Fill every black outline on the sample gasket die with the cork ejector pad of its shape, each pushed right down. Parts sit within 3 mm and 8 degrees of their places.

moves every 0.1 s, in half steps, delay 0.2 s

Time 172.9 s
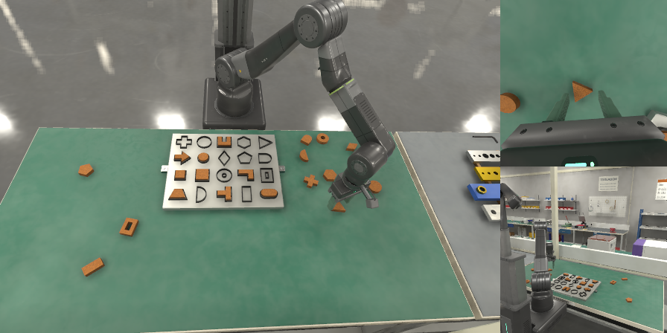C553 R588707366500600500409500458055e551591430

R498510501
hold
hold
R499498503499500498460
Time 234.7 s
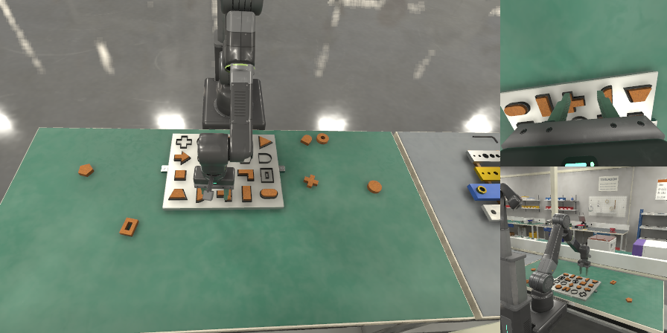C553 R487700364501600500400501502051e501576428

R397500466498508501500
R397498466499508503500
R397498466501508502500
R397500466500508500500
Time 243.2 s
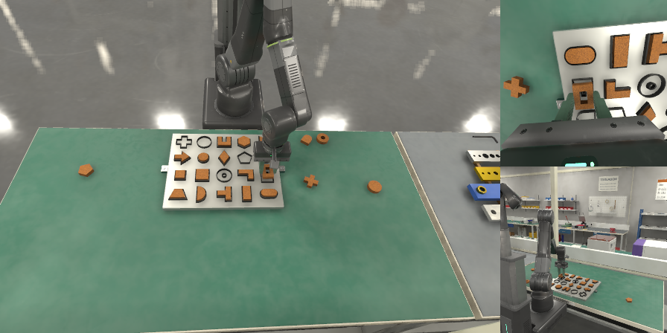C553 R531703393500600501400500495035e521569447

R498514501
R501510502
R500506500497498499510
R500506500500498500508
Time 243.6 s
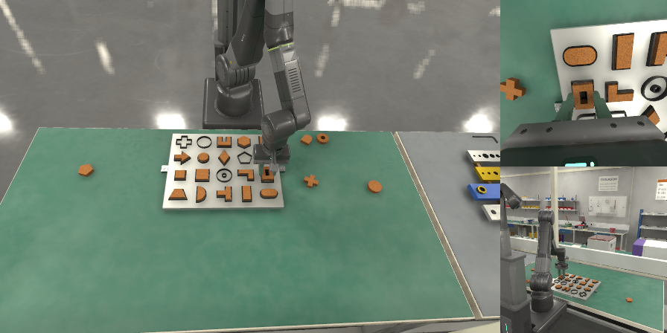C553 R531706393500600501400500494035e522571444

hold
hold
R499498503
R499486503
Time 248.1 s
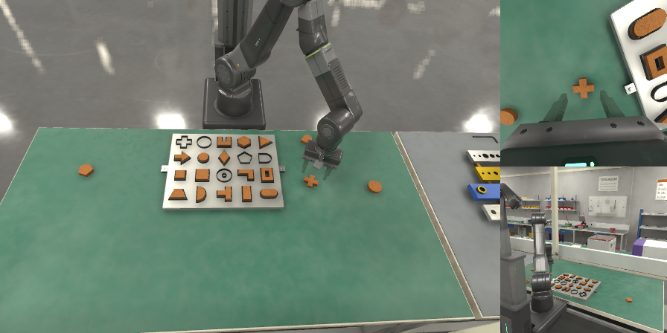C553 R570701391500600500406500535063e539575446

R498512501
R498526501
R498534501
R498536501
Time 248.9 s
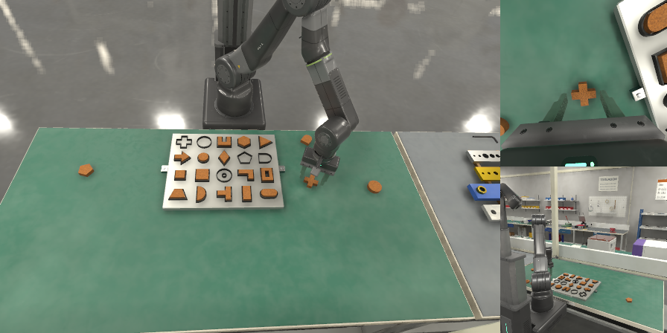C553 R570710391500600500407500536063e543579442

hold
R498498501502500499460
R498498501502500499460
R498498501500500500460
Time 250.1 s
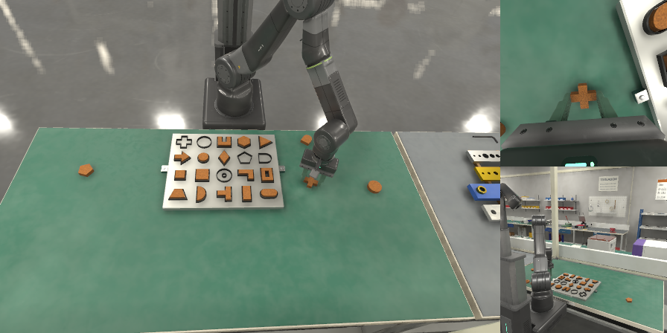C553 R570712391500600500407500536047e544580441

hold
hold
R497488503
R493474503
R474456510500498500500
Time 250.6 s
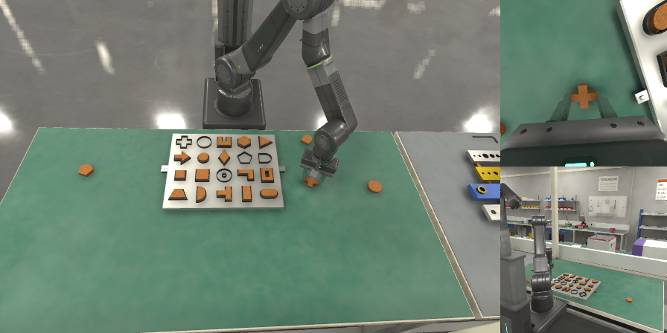C553 R570711391500600500407500536047e544580441

R450444516500494500500
R425450523500492500500
R406468530500490500500
R397486534500490500500
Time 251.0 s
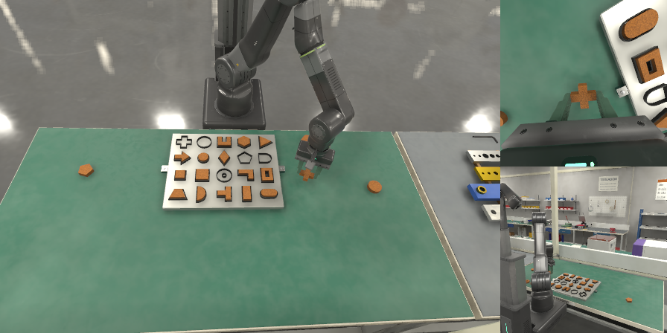C553 R563702393500600500406500533047e537575446

R394494533500490500500
R394498533501490502500
R396500532499490503500
R397500534499488503500
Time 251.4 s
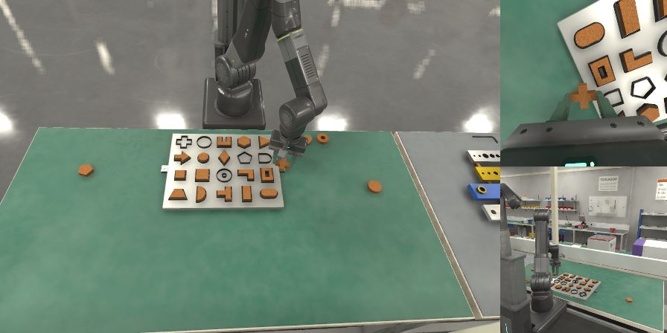C553 R541699400501600500403501526047e524568453

R397500534500488500500
R396498532500490500500
R396498532501490502500
R397500534501490502500
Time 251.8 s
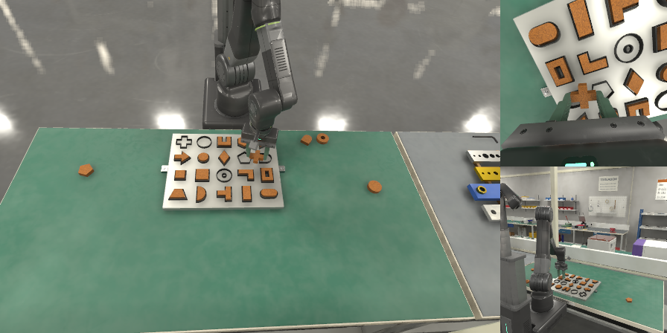C553 R522699406501600500402501518047e514565458

R396500532501490502500
R396500532499488503500
R396500532499488503500
R396500532501490502500
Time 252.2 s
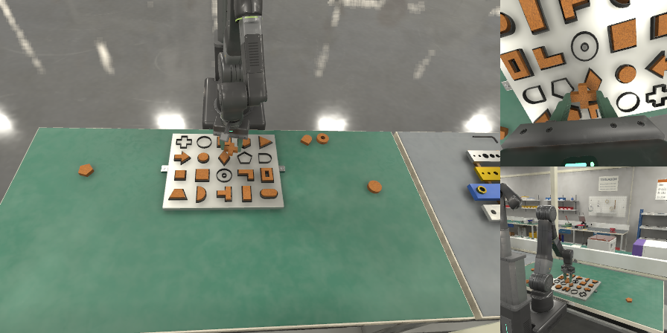C553 R497699414501600500401501510047e505563463

R395500530501490502500
R397500529501490502500
R401502530501490502500
R415508526501492502500
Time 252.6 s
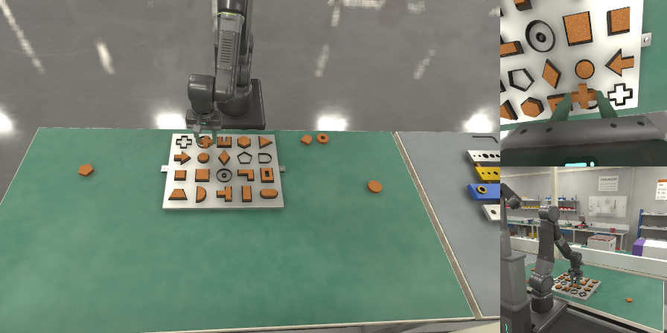C553 R477699420501600500400501503047e498562464

R432512520501492502500
R457510511
R477506504
R492502502
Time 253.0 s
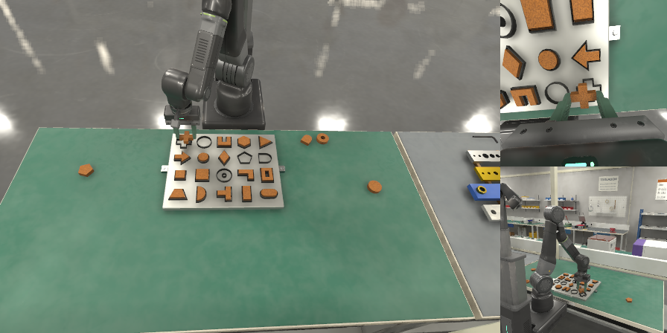C553 R459701426501600500400501496047e491563462

R498500501
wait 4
R502500499
hold
R503500501
hold
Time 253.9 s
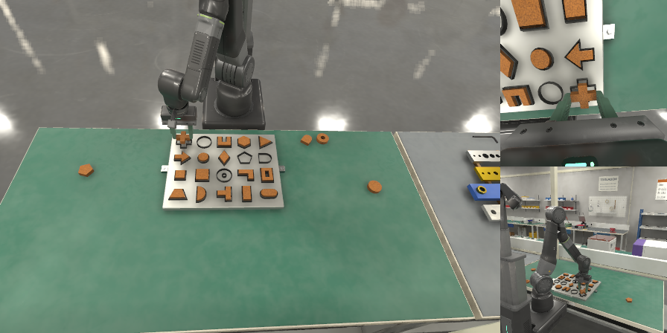C553 R456702427500600501400500496047e489564460

hold
R502502499
R502504499498498501500
R500510500
R500514500
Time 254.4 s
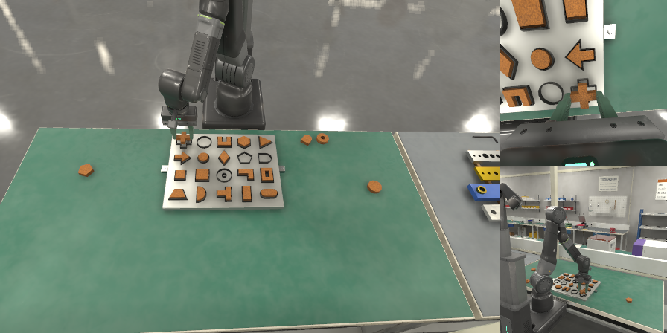C553 R456702426500600501400500495047e489564460

R500516500
R500514500
R500510500
R502508499500500500510
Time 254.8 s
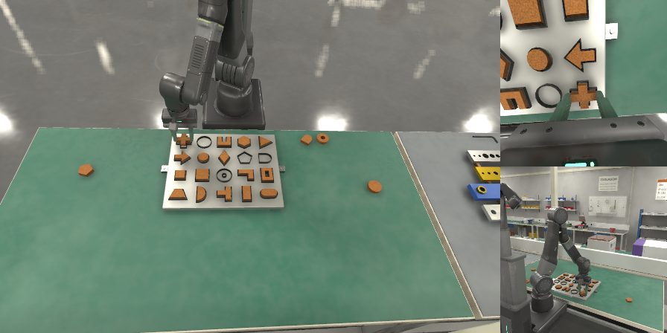C553 R456705426500600500400500495047e488565457

R502508499500500500508
hold
hold
hold
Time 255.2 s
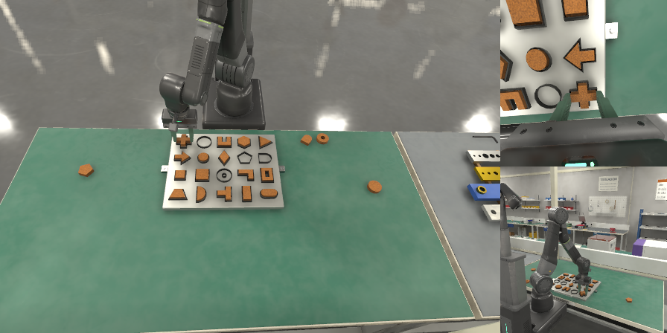C553 R456705426499600500400499495047e487565456

hold
R501496502
R501486502
R501478502
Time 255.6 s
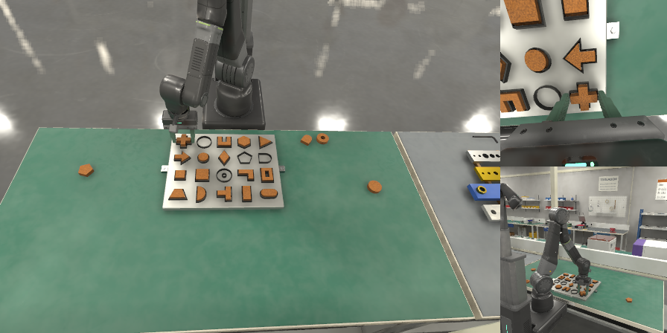C553 R456707426500600500400500495055e487565455

R501480502
R501488502
hold
R502498499
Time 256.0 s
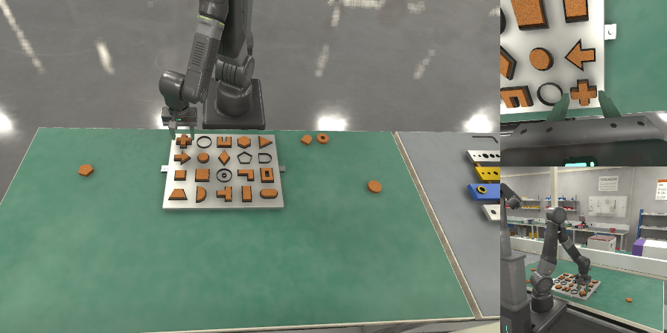C553 R456703426500600500400500495055e488564459

R502498499500500500473
hold
hold
R500500500
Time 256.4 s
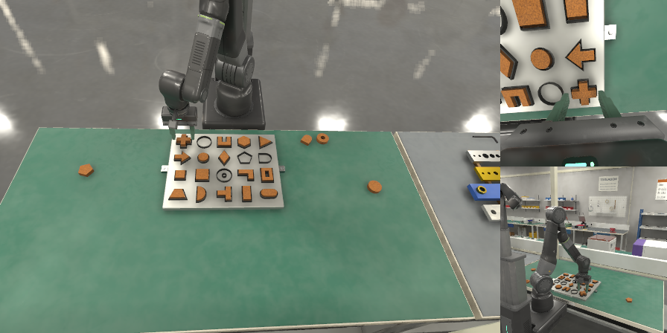C553 R456702426500600500400500495055e489564460

hold
hold
hold
R501508502
R501516502
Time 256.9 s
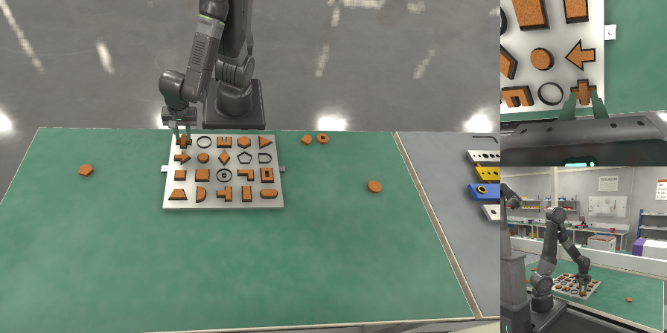C553 R456703426500600500400500495028e489564460

R501516502
R502514499
R502520499
R502524499
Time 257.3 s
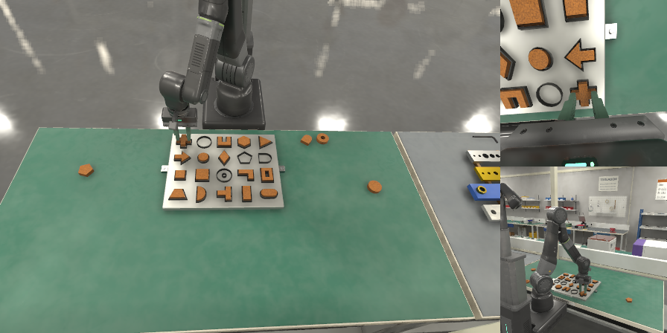C553 R456704426500600500400500495028e488564458

R500528500
R500530500
R502528499
hold
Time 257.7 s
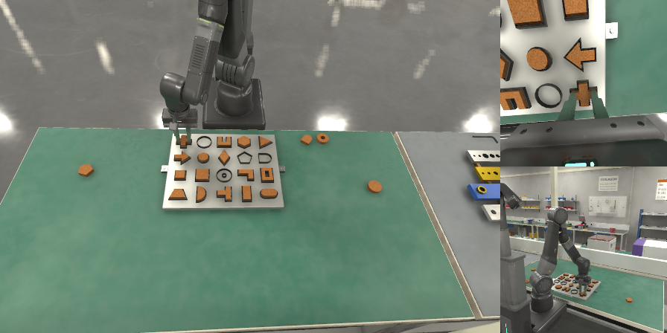C553 R456705427499600500400499495028e487565456

hold
R502514499
R499502498500500500530
R486482493
R467466486
R441468476
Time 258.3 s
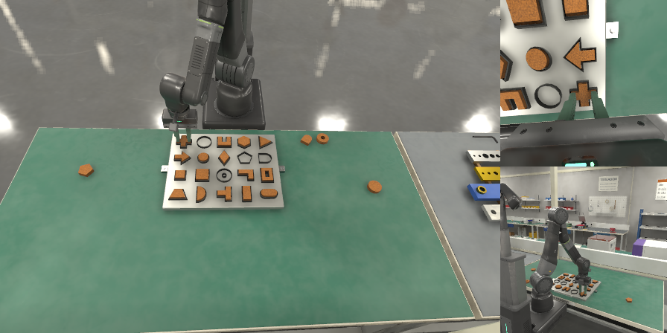C553 R456706426500600500400500495028e487565456

R418484465
R404496458502498499500
R399498456
R399500456
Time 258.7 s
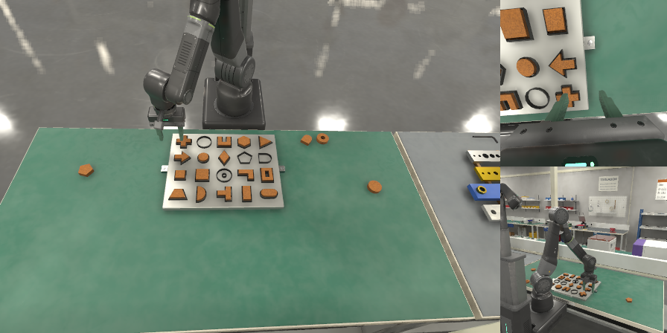C553 R444700421500600500400500495058e483565457

R399500458
R399500458498498501500
R399498456
R399498456
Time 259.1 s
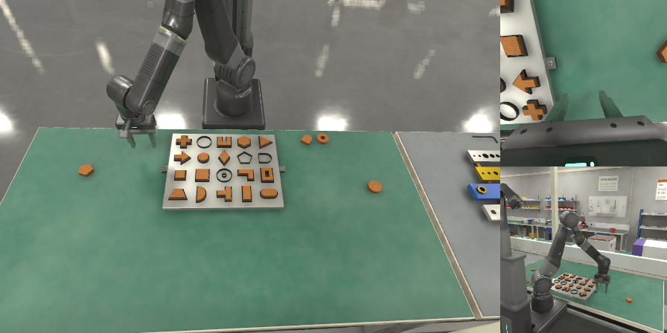C553 R425700413501600501400501494058e471571448

R399500458
R402500459
R405500460
R418502465499498503500
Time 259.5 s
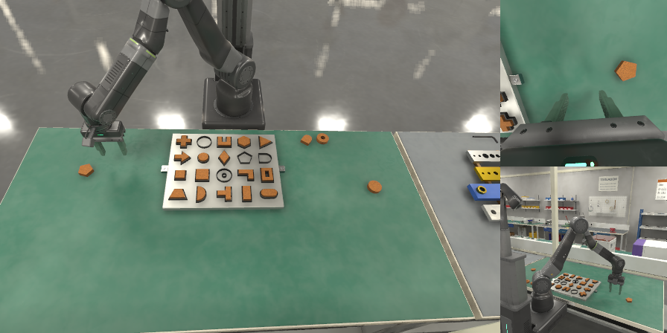C553 R400700402501600500400501493058e457580440

R436504474
R459504483
R479502492500500500500
hold
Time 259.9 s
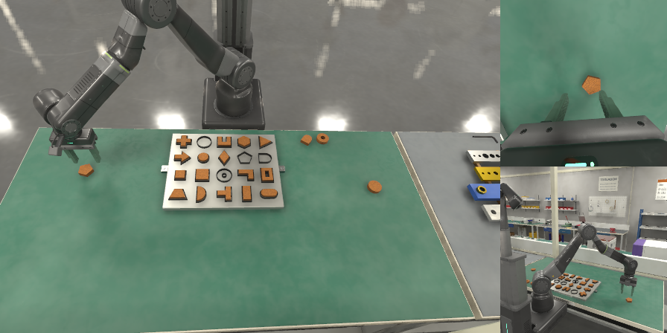C553 R382701395500600500400500492058e447589435

R500498500
hold
hold
hold
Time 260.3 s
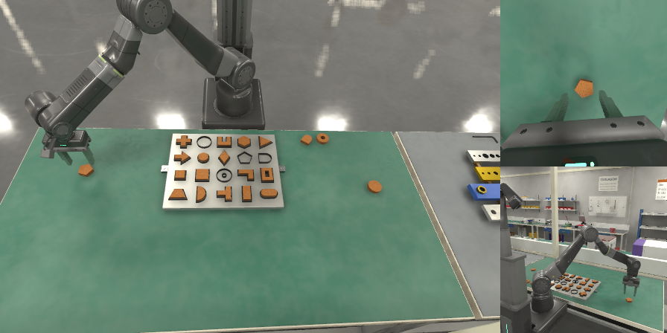C553 R379701393500600500400500492058e445591433

hold
hold
R502498504
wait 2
R503498501
hold
R503502501
R502508504
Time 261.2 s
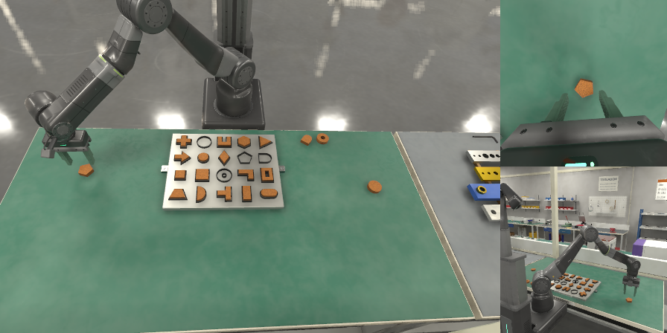C553 R379701393500600500400500492058e445591434

R502518504
R502530504
R502536504
R501534502
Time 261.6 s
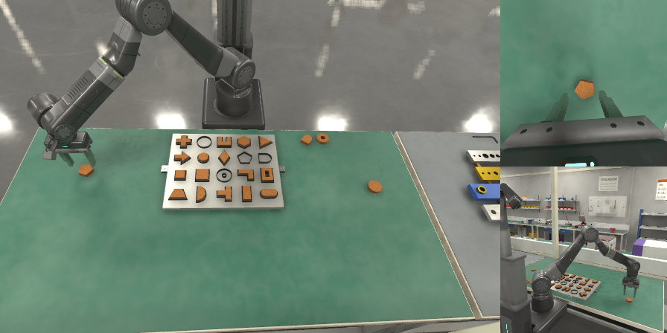C553 R379704394500600500400500492058e444592433

R503526501
R503516501
R503506501
hold
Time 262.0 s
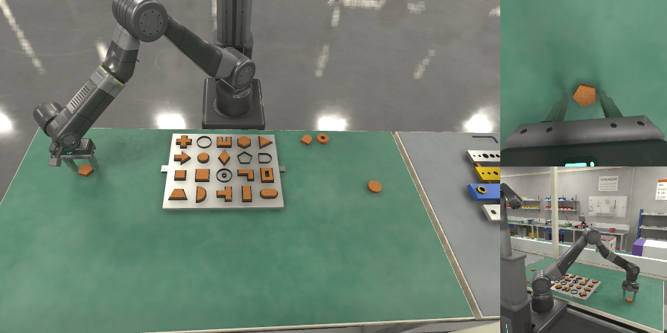C553 R379711394500600500400500492058e442595431

hold
R501498502500500500460
R501498502500500500460
R501498502500500500460
R501498502500500500460
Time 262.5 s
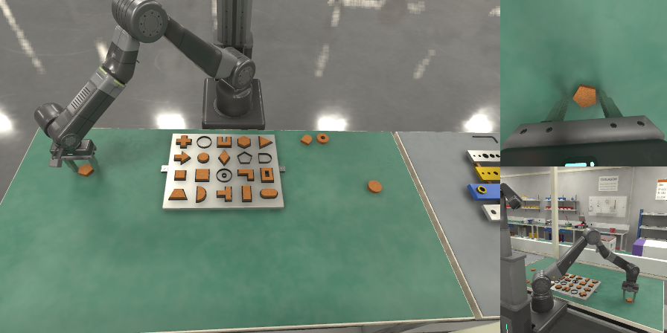C553 R379712394500600500400500492058e442596431

R501498502500500500490
R503498501498500501490
R503498501498500501490
hold
hold
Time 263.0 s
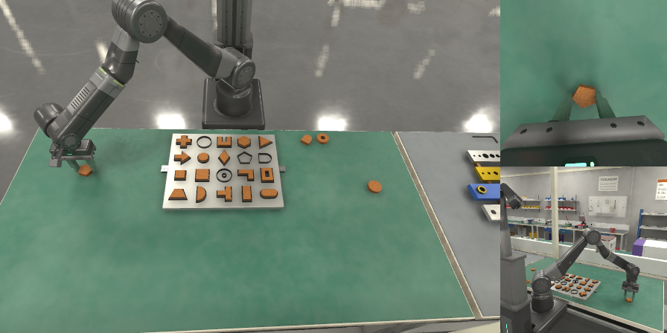C553 R379712394500600500400500492042e442596431

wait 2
R503486503
R508472503
R529454506
R554444508500498500500
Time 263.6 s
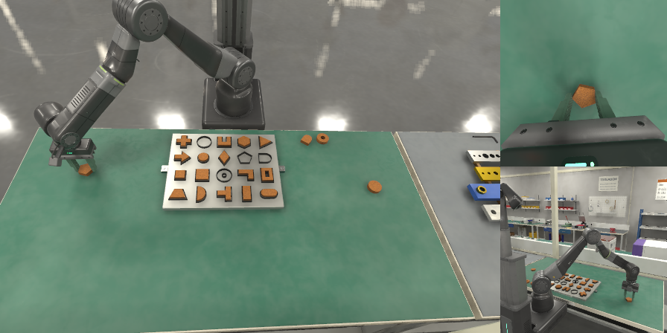C553 R379710394500600499400500492042e442595431

R582450511500494500500
R601468513502494499500
R610486516502494499500
R610494516500494500500
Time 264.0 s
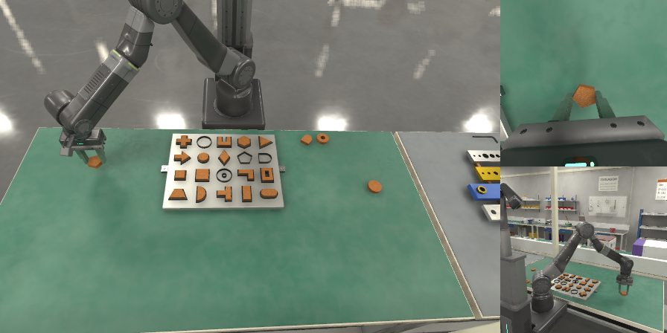C553 R392700396500600500401500489042e451586436

R610498516500492500500
R610498516500492500500
R610500516499494498500
R610500516499494498500
